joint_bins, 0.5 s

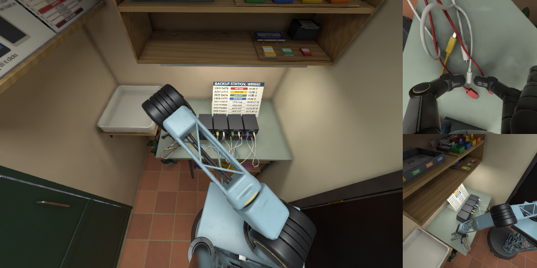R joints -64 66 -17 88 33 29 -19, 513 576 15, 2 3 -100, 69 72 4, 15, tips 0 -21 158, 30 125 157, 0 18 160, -30 124 157. Torso joints 701. Base. Camera 8 224 999, 53 16 -83, 28 -96 0

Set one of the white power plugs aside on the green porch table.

129 131 129 126 128 126 128 25 128 128 128 128 128 128 128 128 128 128 128 128 128 128 128 128
